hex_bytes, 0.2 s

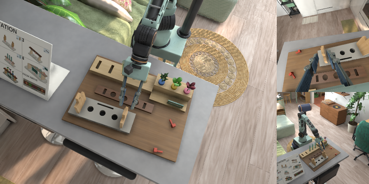R 39 799 344, -17 79 -59, -96 0 28, 36. Base. Camera 974, 9 89 44, 99 -10 0

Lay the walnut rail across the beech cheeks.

7FB80B6F290A723686BC9800800800
